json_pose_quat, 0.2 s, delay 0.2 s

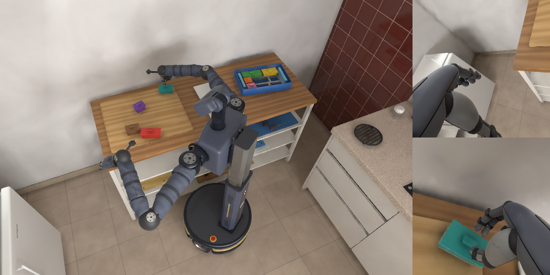R 721 -376 101, 0 0 -100, 54 -84 0, 27, tips 15 26 124, 24 67 125, 7 67 125, -10 40 66, -21 39 60. L 418 414 242, 0 0 -100, -99 -15 0, 96, tips 15 12 123, 21 -106 124, 4 -106 125, -13 -107 122, -28 -104 102. Base. Camera -410 842 1572, 32 -52 -79, -84 -54 1
{"right": {"position": [0.721, -0.376, 0.101], "rotation": [0.000, 0.960, 0.281, -0.001], "gripper": 0.027, "thumb": [0.015, 0.026, 0.124], "index": [0.024, 0.067, 0.125], "middle": [0.007, 0.067, 0.125], "ring": [-0.010, 0.040, 0.066], "little": [-0.021, 0.039, 0.060]}, "left": {"position": [0.418, 0.414, 0.242], "rotation": [0.002, -0.758, 0.652, 0.000], "gripper": 0.096, "thumb": [0.015, 0.012, 0.123], "index": [0.021, -0.106, 0.124], "middle": [0.004, -0.106, 0.125], "ring": [-0.013, -0.107, 0.122], "little": [-0.028, -0.104, 0.102]}, "base": [0.000, 0.000, 0.000]}

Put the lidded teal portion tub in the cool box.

{"right": {"position": [0.721, -0.379, 0.067], "rotation": [0.000, 0.960, 0.279, 0.000], "gripper": 0.028, "thumb": [0.015, 0.025, 0.124], "index": [0.024, 0.068, 0.125], "middle": [0.007, 0.068, 0.125]}}
